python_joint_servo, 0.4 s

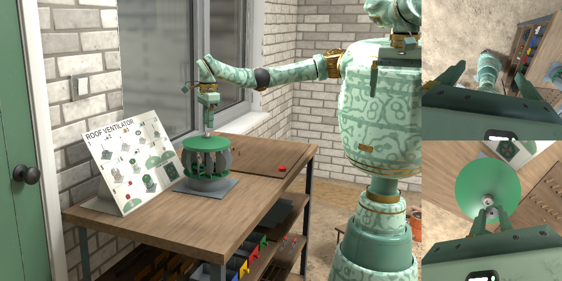R joints 76 38 -49 60 113 -138 -101, 576 -380 249, -1 -1 -100, -24 -97 1, 27. L joints 133 50 -105 102 -106 124 -147, 421 260 433, 0 0 -100, 42 -91 0, 110. Torso joints 409. Base. Camera 1428 859 621, -55 -79 -28, -82 57 0
right.servo_j([1.324, 0.657, -0.852, 1.047, 1.981, -2.402, -1.767])
right.gripper.move(0.027)
left.servo_j([2.314, 0.876, -1.836, 1.786, -1.851, 2.157, -2.561])
left.gripper.move(0.110)
torso.move(0.409)
base.move(0.000, 0.000, 0.000)

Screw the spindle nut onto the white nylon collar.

right.servo_j([1.332, 0.620, -0.843, 0.988, 1.930, -2.376, -1.811])
right.gripper.move(0.000)
